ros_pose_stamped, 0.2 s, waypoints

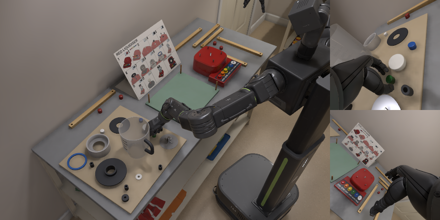R 449 -153 1286, 0 0 -100, 94 35 0, 81, tips 13 -10 103, 18 89 104, 3 90 105, -11 90 102, -24 88 86. L 385 547 881, 0 0 -100, -37 -93 0, 34, tips 12 -16 104, 20 -63 106, 6 -63 106, -8 -34 55, -18 -33 50. Base. Camera -378 1042 2051, 54 -40 -74, -61 -79 -1
right_pose: {position: {x: 0.4489, y: -0.1533, z: 1.2858}, orientation: {x: 0.571, y: 0.821, z: 0.000, w: 0.000}}
right_gripper: {position: 0.0806}
right_thumb: {thumb_x: 0.0125, thumb_y: -0.0104, thumb_z: 0.1033}
right_index: {index_x: 0.0177, index_y: 0.0891, index_z: 0.1042}
right_middle: {middle_x: 0.0033, middle_y: 0.0897, middle_z: 0.1053}
right_ring: {ring_x: -0.0106, ring_y: 0.0900, ring_z: 0.1022}
right_little: {little_x: -0.0237, little_y: 0.0879, little_z: 0.0857}
left_pose: {position: {x: 0.3852, y: 0.5472, z: 0.8810}, orientation: {x: -0.982, y: 0.190, z: -0.002, w: 0.001}}
left_gripper: {position: 0.0337}
left_thumb: {thumb_x: 0.0124, thumb_y: -0.0163, thumb_z: 0.1045}
left_index: {index_x: 0.0202, index_y: -0.0627, index_z: 0.1057}
left_middle: {middle_x: 0.0056, middle_y: -0.0626, middle_z: 0.1056}
left_ring: {ring_x: -0.0080, ring_y: -0.0341, ring_z: 0.0552}
left_little: {little_x: -0.0177, little_y: -0.0331, little_z: 0.0502}
base: {forward: 0.0000, left: 0.0000, turn_left: 0.000}

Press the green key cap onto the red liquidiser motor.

right_pose: {position: {x: 0.4488, y: -0.1536, z: 1.2858}, orientation: {x: 0.572, y: 0.820, z: 0.002, w: -0.002}}
right_thumb: {thumb_x: 0.0125, thumb_y: -0.0103, thumb_z: 0.1033}
right_index: {index_x: 0.0178, index_y: 0.0890, index_z: 0.1043}
right_middle: {middle_x: 0.0033, middle_y: 0.0896, middle_z: 0.1053}
right_ring: {ring_x: -0.0106, ring_y: 0.0899, ring_z: 0.1022}
left_pose: {position: {x: 0.3847, y: 0.5479, z: 0.8719}, orientation: {x: -0.982, y: 0.189, z: -0.002, w: 0.001}}
left_gripper: {position: 0.0336}
left_thumb: {thumb_x: 0.0125, thumb_y: -0.0161, thumb_z: 0.1045}
left_index: {index_x: 0.0202, index_y: -0.0628, index_z: 0.1057}
left_middle: {middle_x: 0.0056, middle_y: -0.0616, middle_z: 0.1056}
left_ring: {ring_x: -0.0080, ring_y: -0.0343, ring_z: 0.0551}
left_little: {little_x: -0.0176, little_y: -0.0332, little_z: 0.0502}
base: {forward: -0.0002, left: 0.0000, turn_left: 0.000}
